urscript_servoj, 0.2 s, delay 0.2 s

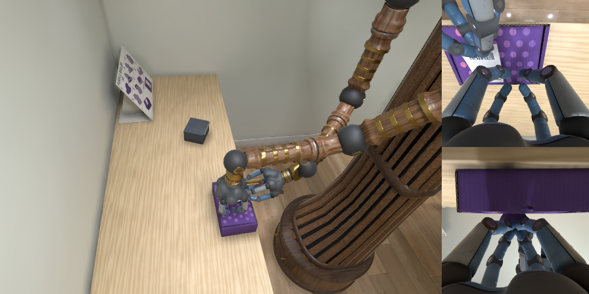R joints -43 -3 -1 80 -67 -41 37, 631 49 107, 90 3 -43, 28 72 64, 4, tips 0 -12 178, 12 0 178, 0 12 179, -12 0 178. L joints -42 31 51 69 -24 -90 -48, 704 118 119, 0 1 -100, -73 69 0, 30, tips 0 25 179, 25 0 179, 0 -25 179, -25 0 179. Torso joints 658. Base. Camera 873 691 1107, -13 -67 -73, -99 15 5
servoj([-0.7542, -0.0591, -0.0116, 1.3932, -1.1736, -0.7181, 0.6438]) # right
rq_move(250) # right
set_thumb([0.000, -0.012, 0.178]) # right
set_index([0.012, 0.000, 0.178]) # right
set_middle([0.000, 0.012, 0.179]) # right
set_ring([-0.012, 0.000, 0.178]) # right
servoj([-0.7305, 0.5340, 0.8918, 1.2104, -0.4123, -1.5640, -0.8441]) # left
rq_move(216) # left
set_thumb([0.000, 0.025, 0.179]) # left
set_index([0.025, 0.000, 0.179]) # left
set_middle([0.000, -0.025, 0.179]) # left
set_ring([-0.025, 0.000, 0.179]) # left
set_torso([0.658])
set_base([0.000, 0.000, 0.0000])

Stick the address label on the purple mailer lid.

servoj([-0.7581, -0.0604, -0.0168, 1.3721, -1.1983, -0.7181, 0.6792]) # right
rq_move(255) # right
set_thumb([0.000, -0.010, 0.177]) # right
set_index([0.008, 0.000, 0.176]) # right
set_middle([0.000, 0.007, 0.176]) # right
set_ring([-0.008, 0.000, 0.176]) # right
servoj([-0.7708, 0.5654, 0.8712, 1.1212, -0.4215, -1.5090, -0.7484]) # left
set_base([0.000, 0.000, 0.0001])
